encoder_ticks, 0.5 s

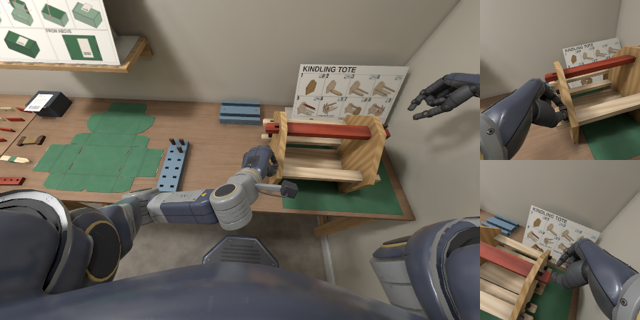R joints 74 67 -39 83 77 -97 1, 468 -442 1198, 0 35 -94, 100 -1 0, 7, tips 15 31 125, 15 62 125, 6 44 74, -10 40 66, -21 39 59. L joints 20 29 -96 126 -21 -88 90, 351 -84 1075, 27 -50 -82, -96 -7 -28, 0, tips 15 -37 124, 16 -54 126, 6 -45 63, -10 -43 56, -22 -42 51. Torso joints 689. Base. Head 4 60. Camera 99 2 1534, 50 3 -87, 6 -100 0
2894,2815,1603,2993,2929,941,2064,7,15,31,125,15,62,125,6,44,74,-10,40,66,-21,39,59,2281,2379,961,3484,1806,1050,3070,0,15,-37,124,16,-54,126,6,-45,63,-10,-43,56,-22,-42,51,689,0,0,2048,2088,2731

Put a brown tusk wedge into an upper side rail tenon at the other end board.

2894,2815,1603,2993,2929,941,2064,7,15,32,125,15,63,125,6,44,74,-10,40,66,-21,39,59,2315,2375,909,3478,1787,1070,3076,0,18,-49,120,18,-43,122,6,-45,63,-11,-43,56,-22,-42,52,689,0,0,2048,2086,2730
